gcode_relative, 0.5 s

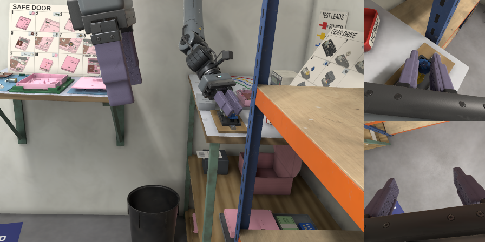R 420 -477 1026, 20 6 -98, 34 -94 1, 94. L 482 51 848, 66 -53 -54, -62 -78 0, 23. Base. Camera 625 -873 1136, -29 90 -34, 95 32 5

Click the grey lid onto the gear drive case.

T2 G91 G1 X-0.4 Y-0.6 Z-0.4 A0.2 B-0.1 C0.0 S29.4
